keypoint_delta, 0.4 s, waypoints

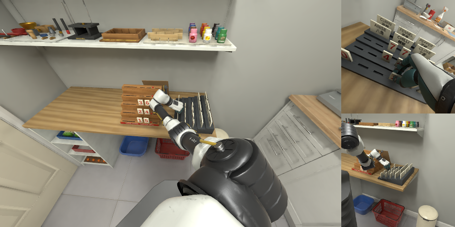R 57 620 633, 7 96 25, 99 -5 -9, 5, tips 15 37 125, 24 56 126, 6 57 126, -10 41 66, -22 39 59. Base. Head -45 46. Camera 686, 0 72 69, 100 0 0

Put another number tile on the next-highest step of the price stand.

R500505500504500498495500499t501509497i499495498m500495498r500500498l501500499 B500500500 E501500
